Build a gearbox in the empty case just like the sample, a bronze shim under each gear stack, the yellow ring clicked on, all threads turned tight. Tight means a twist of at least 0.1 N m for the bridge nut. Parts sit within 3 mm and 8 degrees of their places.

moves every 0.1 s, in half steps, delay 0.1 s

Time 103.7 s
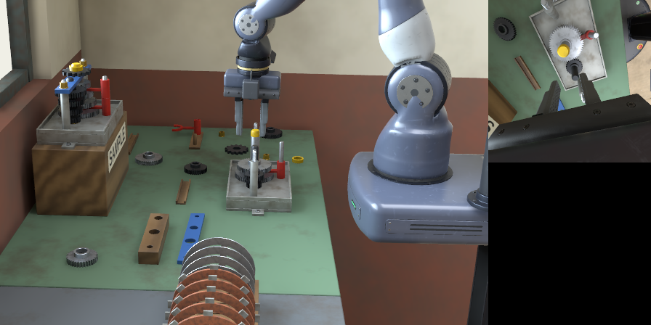C522 R504634634500600500599500488037e557512616

R431506558500538500500
R432516557500538500505
R432520557500538500500
R432522557502538501500
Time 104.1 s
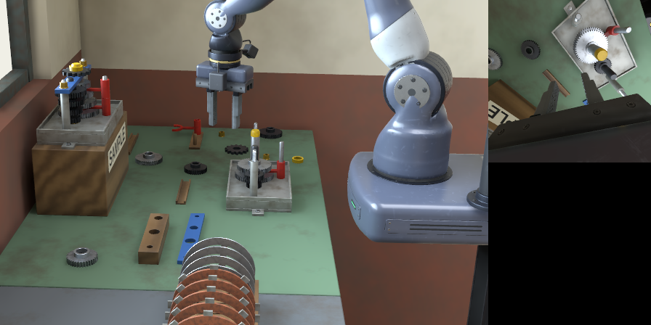C522 R489636646501600499591499460042e547517622

R434522555502538501500
R432522557502538501505
R434522555502538501500
R434524555500538503500
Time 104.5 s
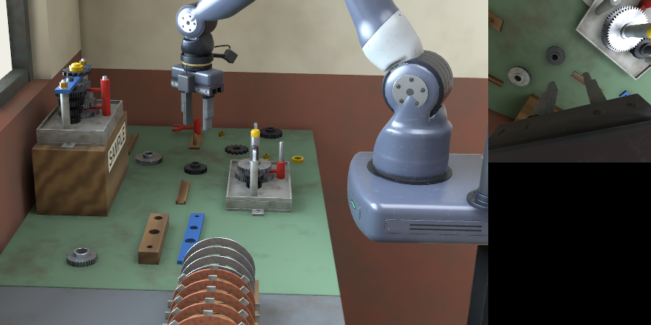C522 R474641658501600500576499435047e534526630

R434526555500538503500
R434528555500538500500
R435530554500538500500
R438534553502538501500
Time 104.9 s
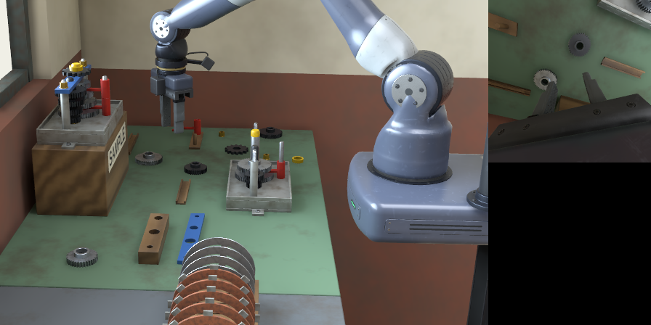C522 R459647671501600499554499416047e522538638

R443542550502536501500
R448548543500534503500
R467544528500528503500
R486532512502518501500
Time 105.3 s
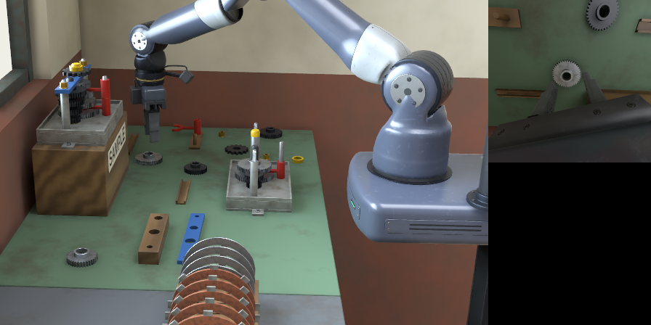C522 R447657681500600499530499405047e512555646

R496516505502508501500
hold
hold
R501498498
hold
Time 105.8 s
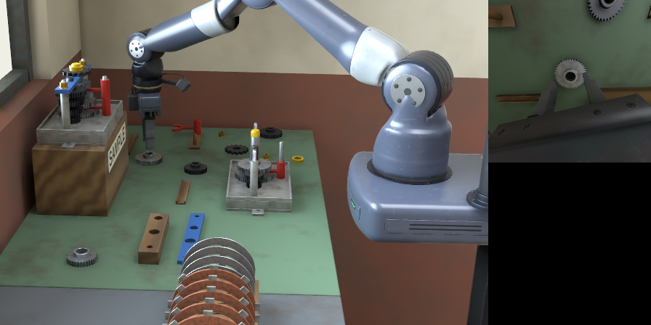C522 R445660682500600500524500403047e510559647

hold
R504496498
hold
hold
hold
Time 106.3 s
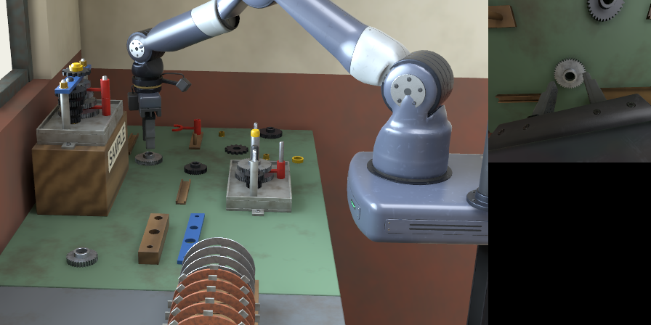C522 R446660682500600500524500403047e511559647

R501506498500498500497
R501514498500496500492
R501524498500496500500
R502530501500496500500
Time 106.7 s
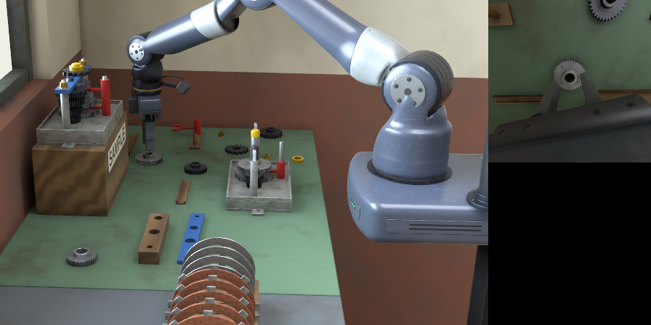C522 R445662682500600500526500403039e510560647

R503526500500496500500
R503516500
R501506498
R501502498500500500497
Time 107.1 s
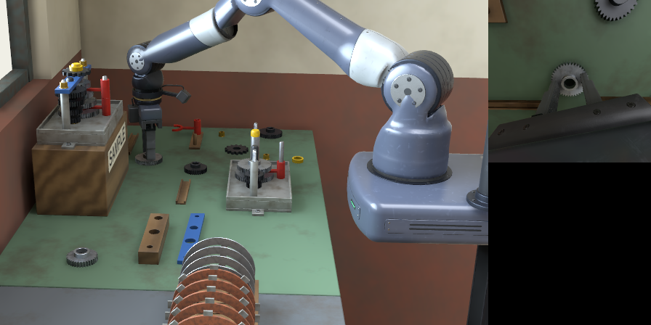C522 R446667682500600500528500404039e509563648

hold
R503498500500500500486
hold
hold
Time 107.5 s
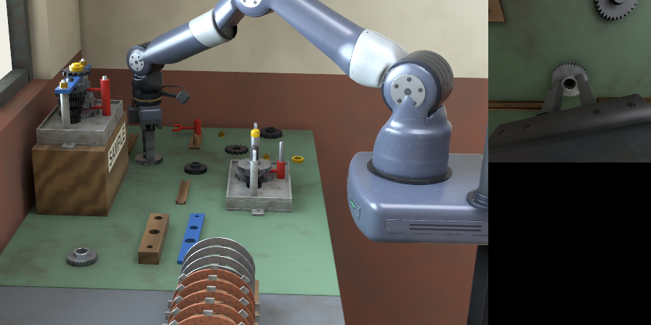C522 R445668681500600500528500404028e509563648

hold
hold
R503498500500500500490
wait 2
R503484500500496500500
R504468498500490500500
R512444494500480500500
R522426487500470500500
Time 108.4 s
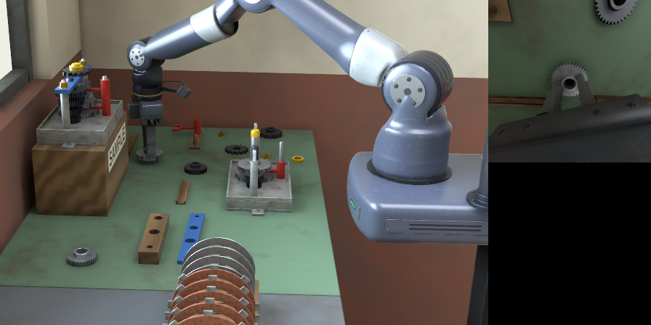C522 R446663681500600500533500406027e509561647

R537424478500466500500
R550434470500464500500
R559446464500464500500
R566456462500464500500
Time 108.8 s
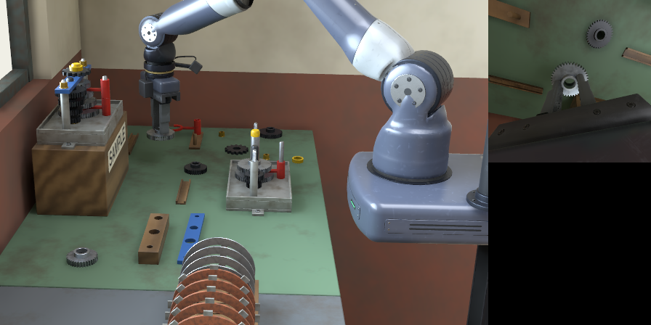C522 R453650677500600500554500416027e517546643

R570464460498464499500
R571466458498466499500
R572466457500464500500
R572468457500464500500
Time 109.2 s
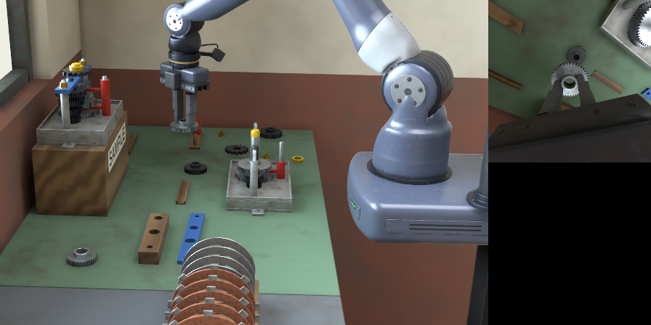C522 R470641667499600500577500436027e528532637

R571468458500464497500
R571468458500464497500
R571470458500464500500
R571472458500466500500
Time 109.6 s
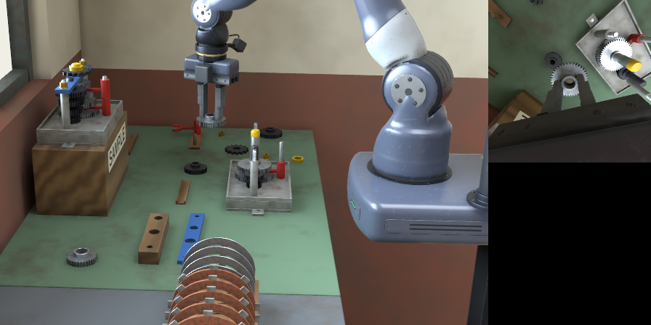C522 R485634658500600500591500460027e541521630

R572474457498466499500
R574478458498464499500
R569486462500466500500
R559496464501472498500
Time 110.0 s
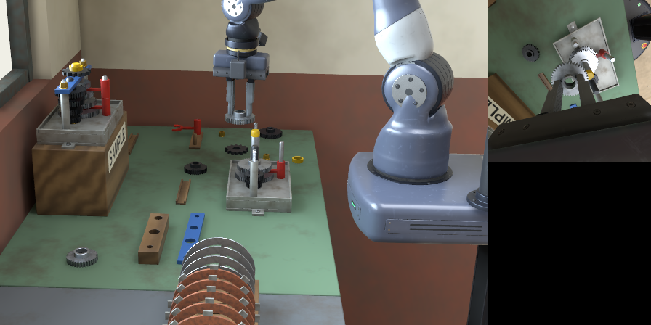C522 R501630649499600500599501485027e555514622

R540508477500480497500
R517514490498488499500
R504510498
hold
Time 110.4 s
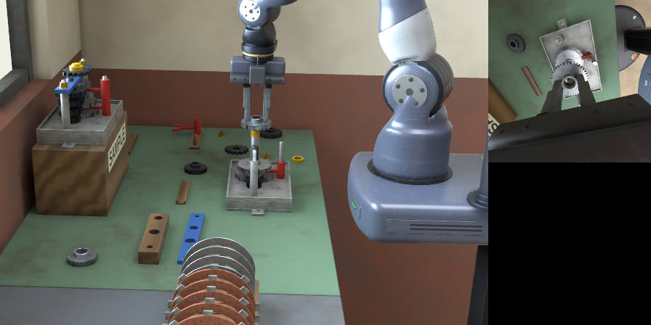C522 R508632645500600500600500498027e560512619

hold
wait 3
R499500502
hold
hold
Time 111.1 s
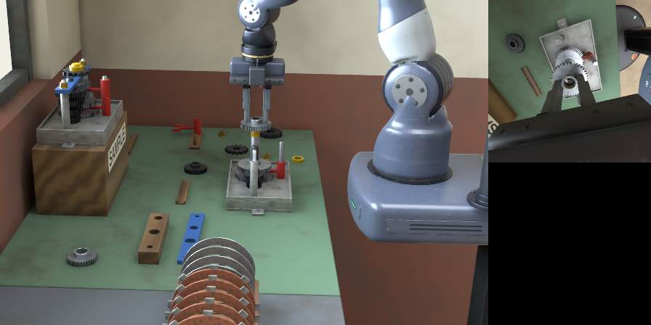C522 R507632645500600500600500498027e560512619

R502498501
hold
R502498501500502500500
R502502501500508500500
R500506503500512500500
R499508502500510500500
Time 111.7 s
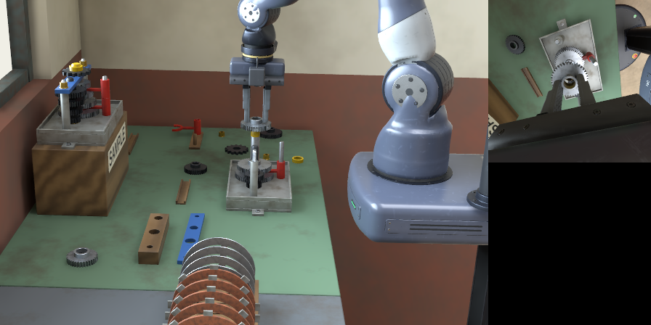C522 R507632645500600500600500496027e560512619

R500508500
R501510498
R500510500
R502506501
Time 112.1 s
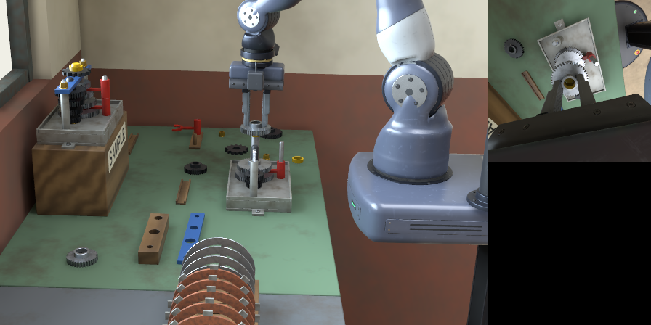C522 R507635645500600500600500491027e558513620

hold
hold
R500498500
R500500500
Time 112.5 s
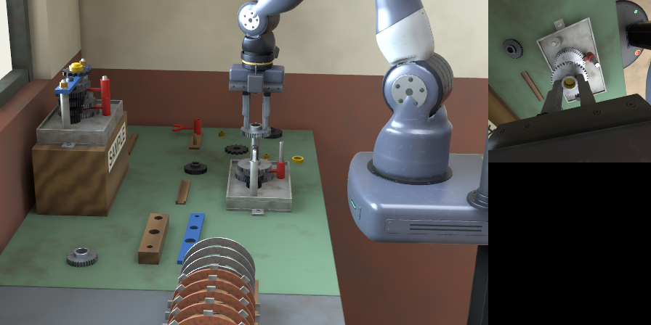C522 R507636645500600500600500491027e557513621

R500508500
R500520500
R500538500
R503550500
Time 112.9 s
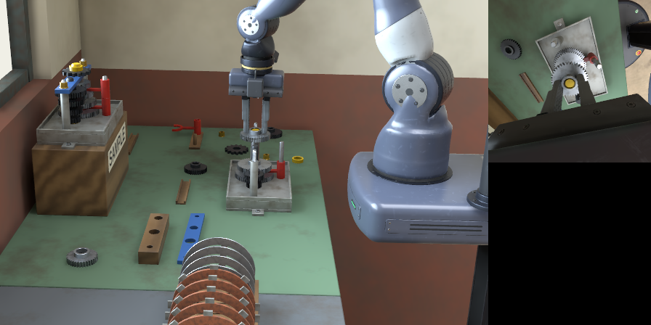C522 R507639645500600500600500491027e555514622

R503548500
R500538500
R500526500
R500516500
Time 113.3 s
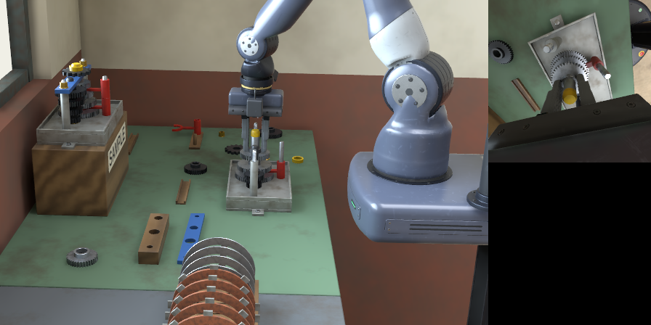C522 R507649645500600500600499491027e547518626

hold
hold
hold
R502500501502500501510
R502500501500500500509
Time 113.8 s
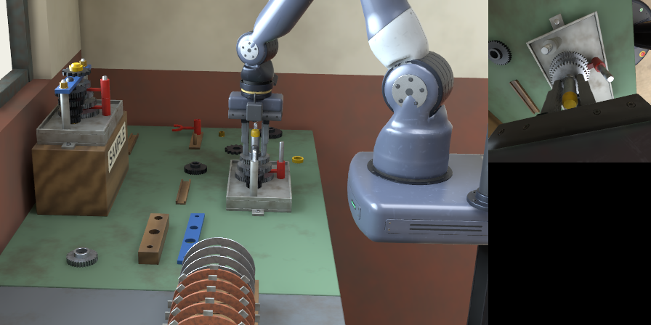C522 R507651645500600500600500491027e545519627

R501500498500500500500
hold
hold
hold
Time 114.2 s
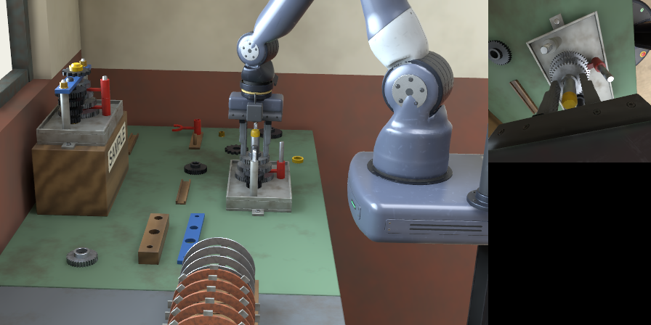C522 R507651645500600500600500491036e545519626

R502484501
R502464501
R502438501
R499420502
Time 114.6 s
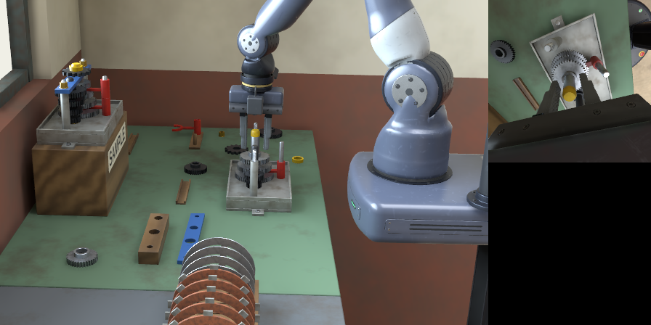C522 R507646645500600500600500491036e548517625

R488424509
R474446518500498500503
R449478534500496500500
R428508549
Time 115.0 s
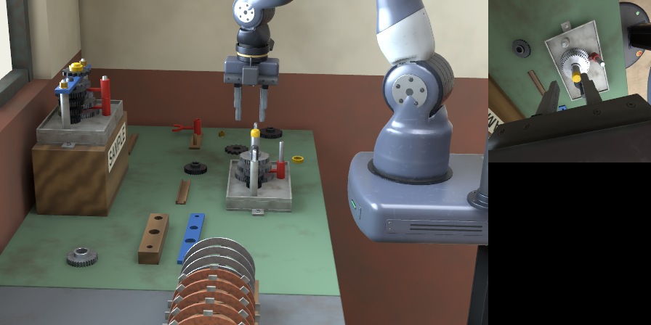C522 R503631648499600500600501492039e557513621

R418532556498498499500
R418546556500496500504
R423558552500496500500
R432566547502496501500
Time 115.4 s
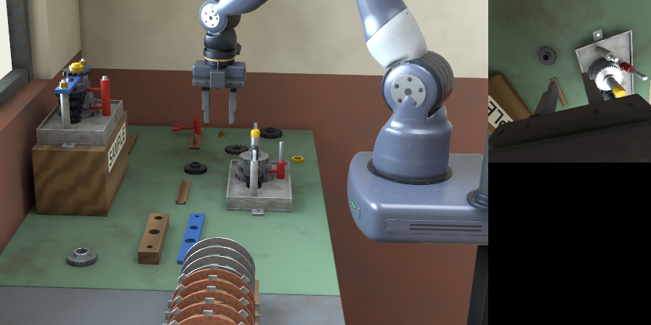C522 R487638658500600500600500495043e542521630

R444578538502496501500
R461582526502496501500
R479566514
R494542505
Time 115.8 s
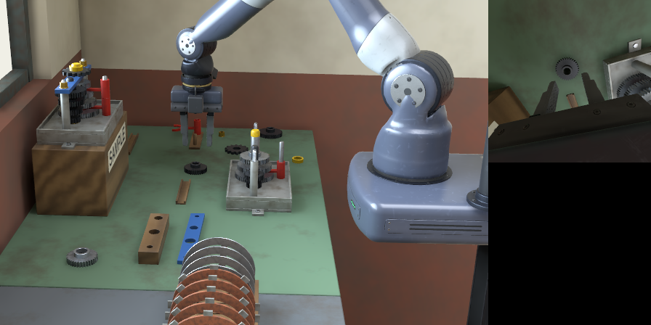C522 R474656667501600500600499498043e526534639

R502520501
hold
hold
hold
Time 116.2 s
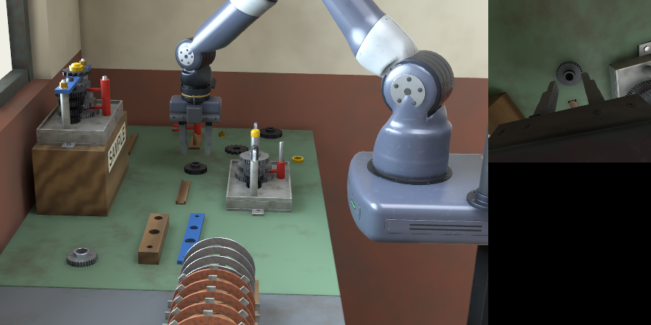C522 R474660667500600500600500498043e523538640

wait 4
R503506500500494500497
R503514500500490500500
R500524500500488500492
R500530500500488500492
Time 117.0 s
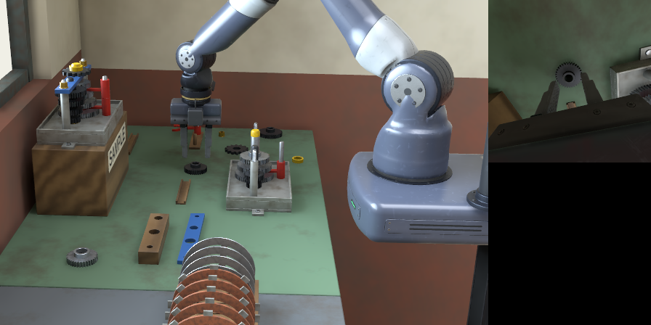C522 R474662667500600500600500503036e523539641

R500526500500492500500
R502516501
hold
hold
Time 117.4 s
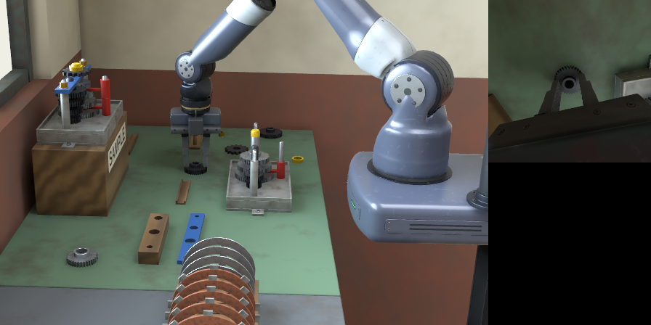C522 R474667668500600500600500508032e520542642

R501498498499500502485
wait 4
R503498500500500500490
hold
hold
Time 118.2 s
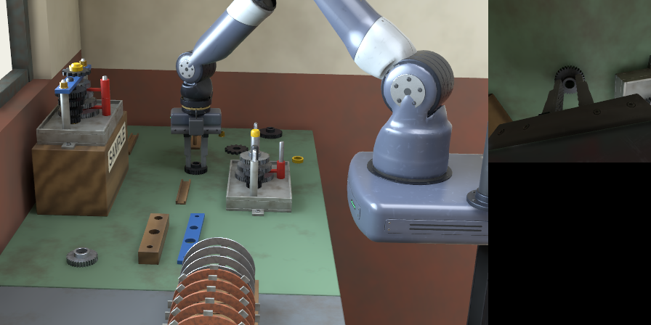C522 R474667667500600500600500508023e520542642

R500498500
R500496500
R501486498
R502470497500502500500
R508446483
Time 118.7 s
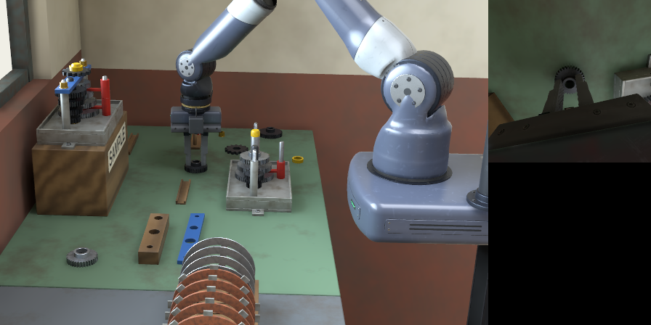C522 R474665667500600500600500507023e521541642

R514426468500502500500
R522420451500504500500
R530430437500504500500
R537438428500504500500
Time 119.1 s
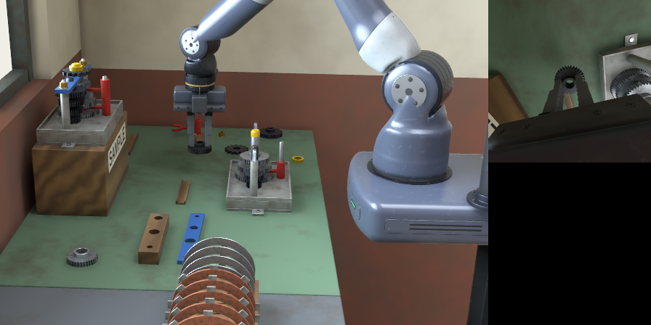C522 R477651659500600500600500505023e528531635

R545444424500504500500
R555452426498504499500
R564456431498504499500
R574460438498504499500
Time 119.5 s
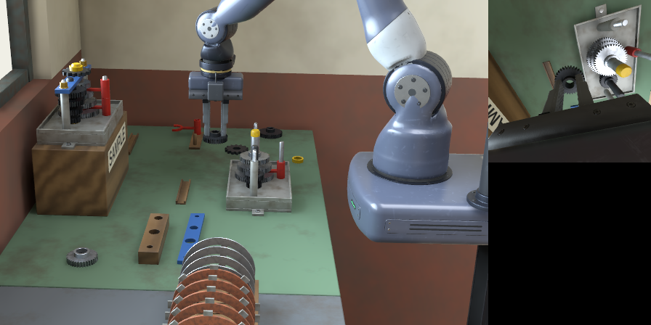C522 R488639643500600500600500502023e541520624

R578468446498504499500
R574480455500504500500
R562494467500504500500
R539508482
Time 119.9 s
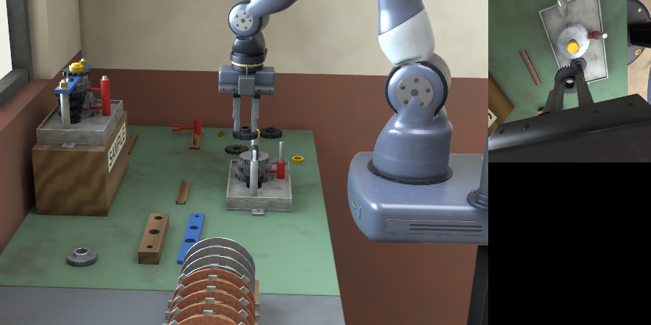C522 R504633632499600500600501499023e557512616

R518516493
R504512498
hold
R502500501
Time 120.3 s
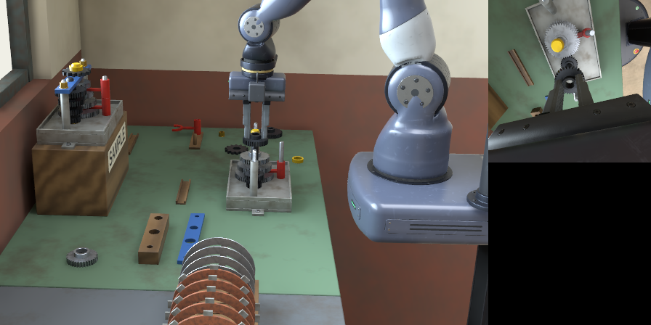C522 R507636630500600500600500498023e559512615

hold
hold
R499502504
R501504508
R501506506
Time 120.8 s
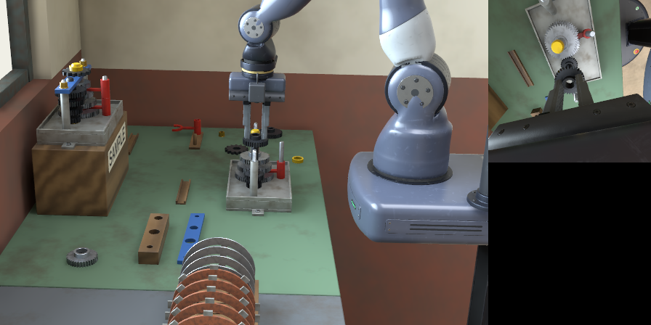C522 R507637631500600500600500498023e559512615

R502510501
R500512500
R502510501
R502506501
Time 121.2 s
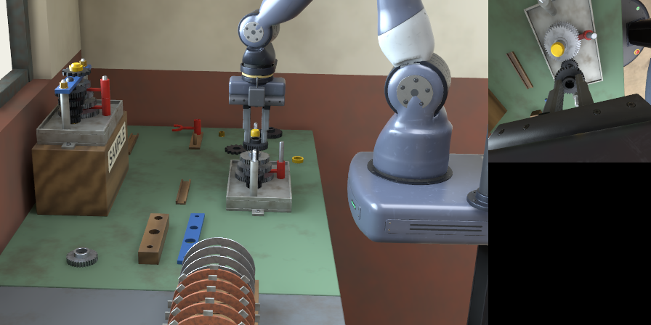C522 R507639631500600500600500498023e557513616

hold
hold
hold
R500512500
R500528500
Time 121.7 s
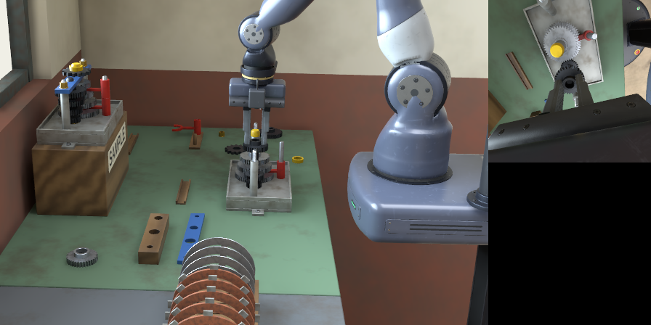C522 R507640631500600500600500498023e556513616

R500542500
R501546498
R501536498
R500520500
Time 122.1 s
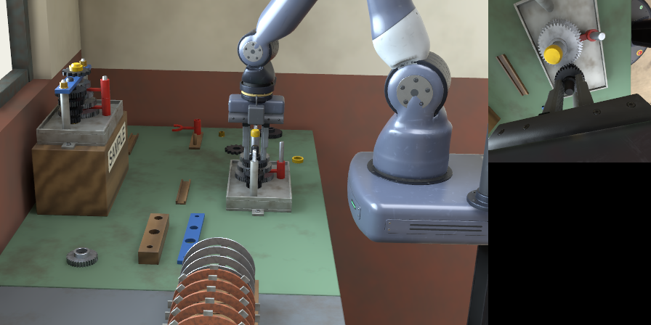C522 R507649631500600500600500498023e548516619

R502508501
hold
hold
hold
R500500500500500500510
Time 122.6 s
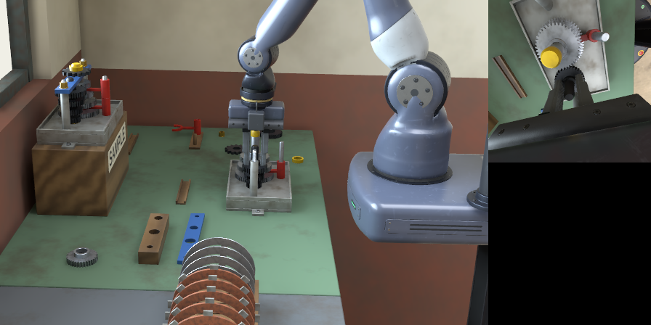C522 R507651631500600500600500498023e545517620

R500500500500500500509
hold
hold
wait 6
R502484501
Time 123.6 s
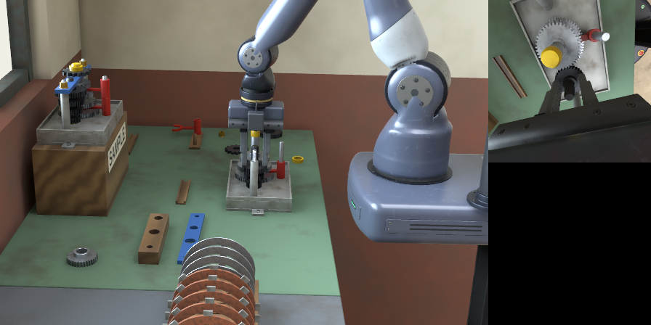C522 R507651631500600500600500498032e545517620

R502466501
R500440503
R497424508
R490428530
